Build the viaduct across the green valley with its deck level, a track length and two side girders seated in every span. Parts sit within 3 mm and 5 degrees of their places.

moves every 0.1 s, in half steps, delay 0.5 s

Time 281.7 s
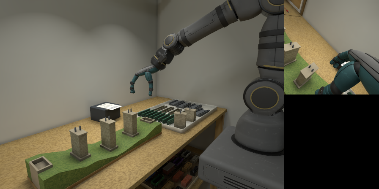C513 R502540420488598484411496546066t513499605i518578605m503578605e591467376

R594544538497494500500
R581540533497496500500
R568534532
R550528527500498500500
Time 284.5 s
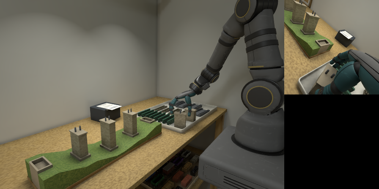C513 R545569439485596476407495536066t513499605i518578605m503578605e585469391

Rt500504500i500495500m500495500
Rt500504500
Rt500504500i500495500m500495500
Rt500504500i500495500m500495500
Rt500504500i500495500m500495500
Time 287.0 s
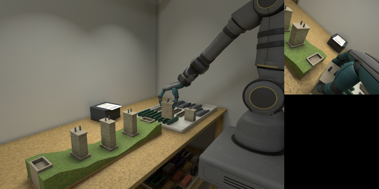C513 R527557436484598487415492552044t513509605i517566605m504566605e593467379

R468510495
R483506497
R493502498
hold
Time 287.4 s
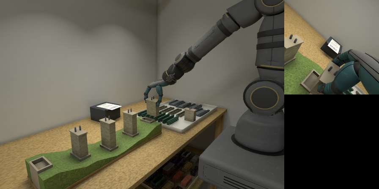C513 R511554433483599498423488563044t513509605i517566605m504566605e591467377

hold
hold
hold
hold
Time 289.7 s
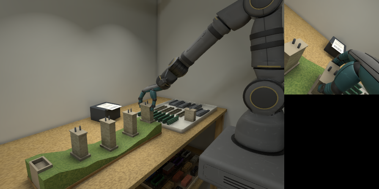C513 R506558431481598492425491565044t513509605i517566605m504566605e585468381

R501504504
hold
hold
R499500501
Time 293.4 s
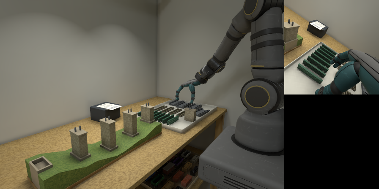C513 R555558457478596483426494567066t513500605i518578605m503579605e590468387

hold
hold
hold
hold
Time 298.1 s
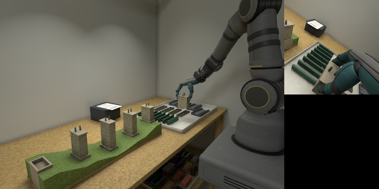C513 R551555461478596484425495566044t513509605i517566605m503566605e588469389

R381472459504500502500
R382476452506500500500
R385480446
R388482440503500500500
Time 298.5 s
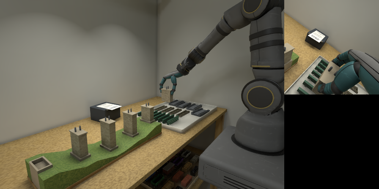C513 R529546458479597485425494566044t513509605i517566605m503566605e587468385

R390484436503500500500
R393484431506500500500
R396488425
R400490421503500500500
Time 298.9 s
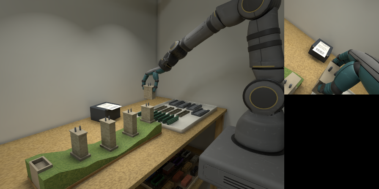C513 R507541450480597488425492566044t513509605i517566605m503566605e584468385

R405492417503500500500
R409494413504500499500
R412498407506500500500t501528494
R416500403
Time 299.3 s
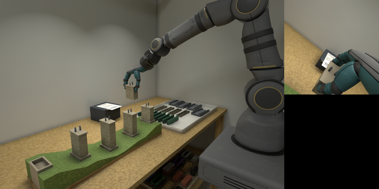C513 R486538439481598490425492565044t513509605i517566605m503566605e577470385

R422502400503500500500
R428504398503500500500
R432506393503500500500
R438510391503500500500
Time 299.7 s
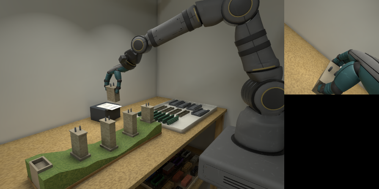C513 R468537423482598493424491565044t513509605i517566605m503566605e568472382

R442512387503500500500
R449516385503500500500
R454520384503500500500
R459524384
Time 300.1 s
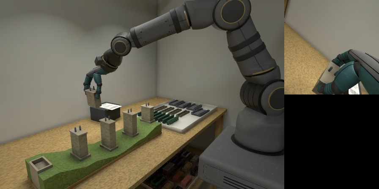C513 R453537405482598495424489564044t512509605i517566605m503566605e558477375

R465530384501500501500
R473534393
R480540403
R485542423
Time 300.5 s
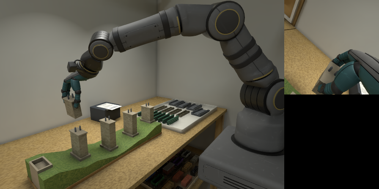C513 R442540384483598498424488564044t512509605i517566605m503566605e549484366

R492542442
R495538466
R500530483
R502518496
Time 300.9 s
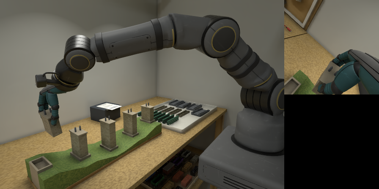C513 R435545363482598499424487564044t512509605i517566605m503566605e542494358

hold
hold
hold
hold
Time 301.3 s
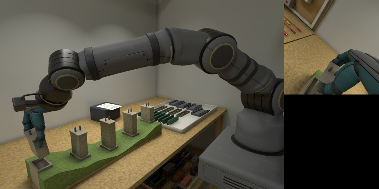C513 R433553350482598499424487564044t512509605i517566605m503566605e539502352

hold
hold
R503496503
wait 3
R498504504
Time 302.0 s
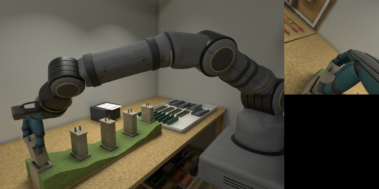C513 R433556349482598499424487564044t512509605i517566605m503566605e539502352

R496510507
R497512506
R499510501
R500506497
R500502494499500499500
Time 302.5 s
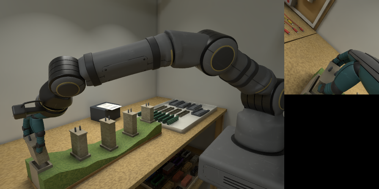C513 R433555350482598499424487564044t512509605i517566605m503566605e539502352

R502500496494500500500
R503500500489502503500
R503502506483502505500
R504504510480500505500
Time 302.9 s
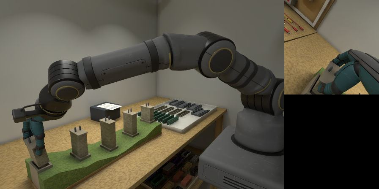C513 R432557350482598499424487564044t512509605i517566605m503566605e538503352

R504506513480500505500
R504508513483500505500
R503512511489500503500
R501512510
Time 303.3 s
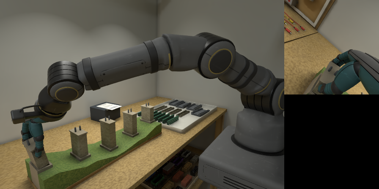C513 R432558349482598496425489565044t512509605i517566605m503566605e538503352

R501508507
hold
R501500504
hold
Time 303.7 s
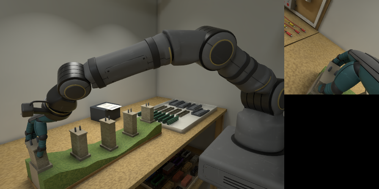C513 R433559351479596485425494566044t512509605i517566605m503566605e540499355

hold
Rt501515498i500491499m500495499
Rt499500500i500499500m500499500
Rt500499500i500501500m500501500
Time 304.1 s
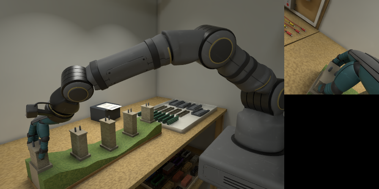C513 R433561351478596482425495566044t512509605i517566605m503566605e540498355

Rt500499500i500502500m500502500
Rt500499500i500503500m500503500
Rt500499500i500503500m500503500
Rt500493500i500508500m500508500
Ri500508500m500508500
Rt500496500
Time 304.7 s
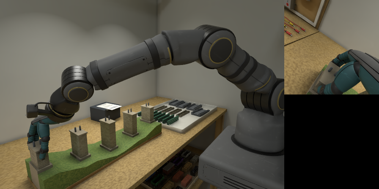C513 R433561352478596482425495566048t512506605i517567605m503567605e540498355

hold
R501490501t500501500
R501472501
R501446504
R503422509
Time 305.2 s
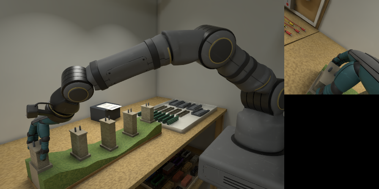C513 R433561352478596482425495566061t512501605i517575605m503575605e540499355

R505408526501500499500
R511408547
R521418571501500499500
R531430594501500499500
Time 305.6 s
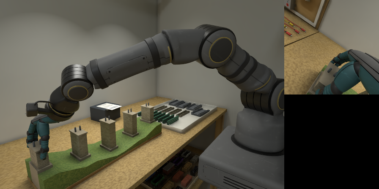C513 R433559351479596482425495566064t512500605i517577605m503577605e540498356

R538444610503500497500
R546458619504500496500
R552472619
R558482619503500497500
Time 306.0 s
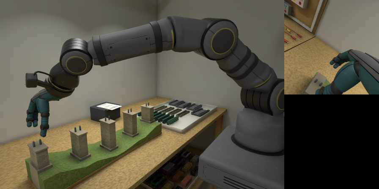C513 R434544355479596483425495566064t512501605i517577605m503577605e542493359

R562488618504502496500
R566494616
R569500614504500496500
R573504612503500494500
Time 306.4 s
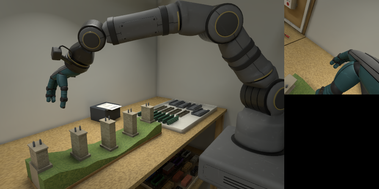C513 R440534374480597484425495566064t512501605i517577605m503577605e549484367

R575508611503500494500
R578510608504500496500
R581512605504500496500
R584516603504502496500
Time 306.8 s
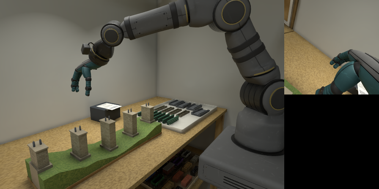C513 R451531395482597487425495566064t512501605i517577605m503577605e558477375

R586518600504502496500
R588520599504500496500
R591522596503500494500
R592524594504500493500
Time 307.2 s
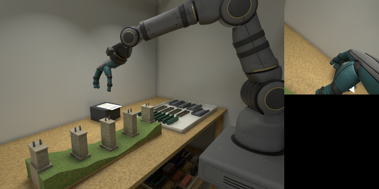C513 R465533416484598489425496566064t512501605i517577605m503577605e566473380

R594526590
R595526589504500496500
R597528587504500496500
R598530583506500494500
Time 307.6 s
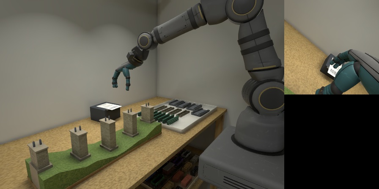C513 R481536434487599492425495566064t512501605i517577605m503577605e573470384

R600532582
R601534581504500496500
R603536579504500496500
R603536576504500496500e499510531
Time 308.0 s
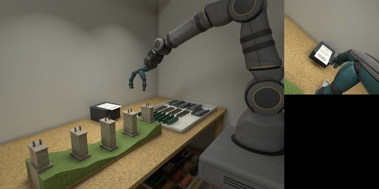C513 R498540451489599494425496566064t512501605i517577605m503577605e578470387

R603536573504500496500
R604538572504500496500
R606540571504500496500
R606542571504500496500
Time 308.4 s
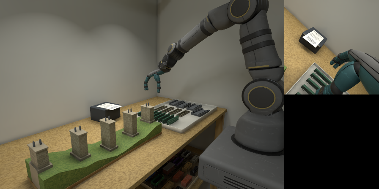C513 R517546466492600496425496566064t512501605i517577605m503577605e580470391

R604542569
R604544566503500497500
R604544566503500497500
R604546566
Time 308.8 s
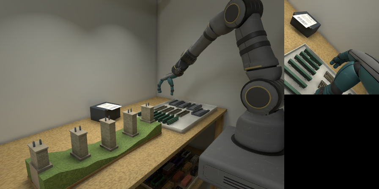C513 R536553479494600499425496566064t512501605i517577605m503577605e580472398

R599548566
R592548562501502499500
R578544556
R561538547
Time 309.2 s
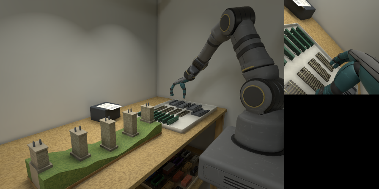C513 R555561492496600501425496566064t512501605i517577605m503577605e582477409

R544530538
R533522529
R522516520
hold
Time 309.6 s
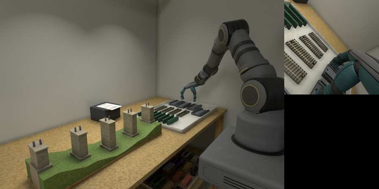C513 R574570504497600502425496566064t512501605i517577605m503577605e587486421

hold
hold
hold
hold
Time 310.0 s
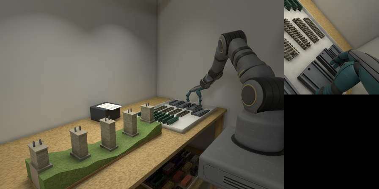C513 R584576512497600502425497566064t512501605i517577605m503577605e591494428

hold
R499500499
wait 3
R500508500
R501516499
R501522499
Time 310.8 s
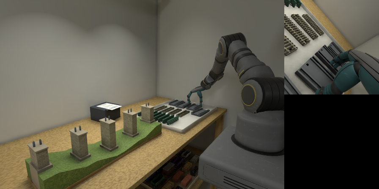C513 R585577513497600502425496567064t512501605i517577605m503577605e591495429

R500522500
R500518500
R500516500
R500512500
R500508500
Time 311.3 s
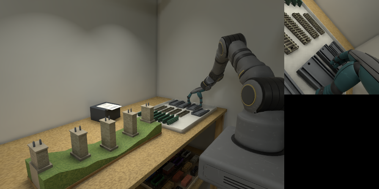C513 R585579513497600502425496567064t512501605i517577605m503577605e592496430

hold
hold
hold
Rt500504500i500495500m501495500
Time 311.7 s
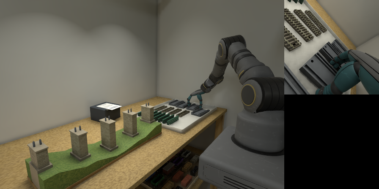C513 R585582513497600502425496566064t512501605i517577605m503577605e592497431

hold
Rt500504500i500495500m500495500
Rt500504500i500495500m500495500
Rt500504500i500495500m500495500
Rt500499500i501500500m500499500
Rt501510500i500495500m500498500
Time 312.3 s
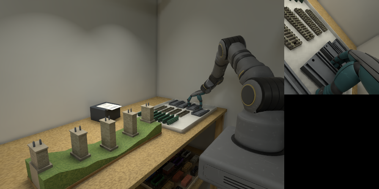C513 R585583513497600502425496567062t512501605i517576605m503576605e592498431

Rt501522498i500488499m500494499
Rt502529495i499483497m500491498
hold
R499492501t502528495i500481497m500488498
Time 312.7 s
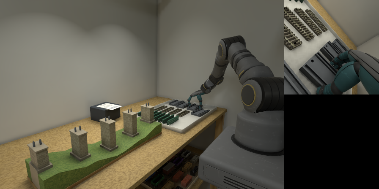C513 R585583513497600502425496567053t512504605i517570605m504570606e592498431

R499474501
R488460490
R468456472
R440456455e466446455
R418454443
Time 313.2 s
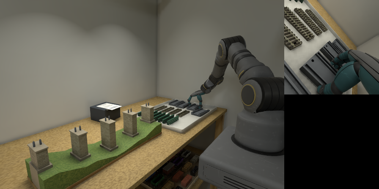C513 R585583513497600502425496567050t513507605i517570605m503570605e592498431

R403454438
R397454438
R393458439
R393460439
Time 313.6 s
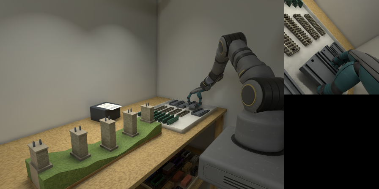C513 R583578511497600503426496567050t513507605i518569605m503570605e591493428

R391462438
R393462436
R394462435
R396464434
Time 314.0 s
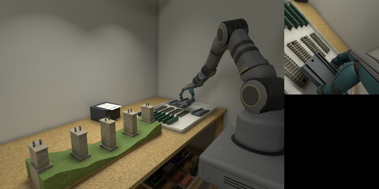C513 R567569500497600503426496567050t513507605i518569605m503570605e584483417

R396466431
R397468429
R399468425
R402470422
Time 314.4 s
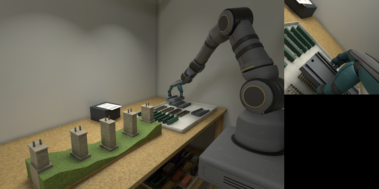C513 R547562489497600503426496567050t513507605i518569605m503570605e580476406

R403470421
R406470418
R408472414
R410474411
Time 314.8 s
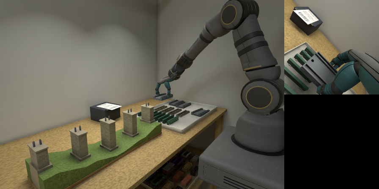C513 R528556476497600503426496567050t513507605i518569605m503570605e577472397

R413476409
R416476406
R419478403
R422480400
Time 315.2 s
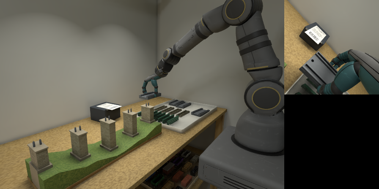C513 R510550462497600503425496566050t513507605i518569605m503570605e575471389

R425484398e476506463
R428484395
R431486392500498500500
R434488392t501529495m501489498
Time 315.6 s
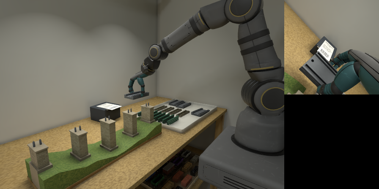C513 R493546445497600503425496566050t513507605i518569605m503570605e573471383

R436492389
R438494388
R439496387
R441500388
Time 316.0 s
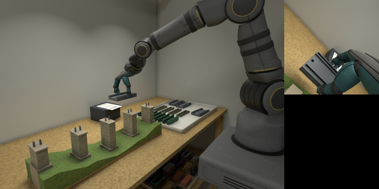C513 R479543426497600502425496567050t513507605i518569605m503570605e568472377

R442504387
R444508388
R446512394
R447516401
